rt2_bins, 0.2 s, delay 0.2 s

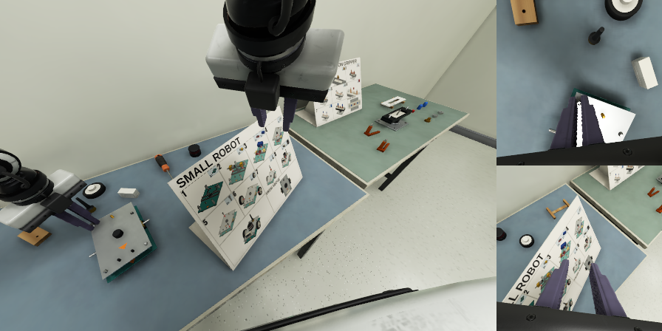R 416 -122 1203, 50 -29 -82, -51 -86 0, 36. L 449 386 914, 6 1 -100, 87 -49 5, 8. Base. Camera 149 -16 1371, 68 -14 -72, -20 -98 0

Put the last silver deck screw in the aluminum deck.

0 128 128 128 128 128 128 183 128 128 127 128 128 128 255 128 128 128
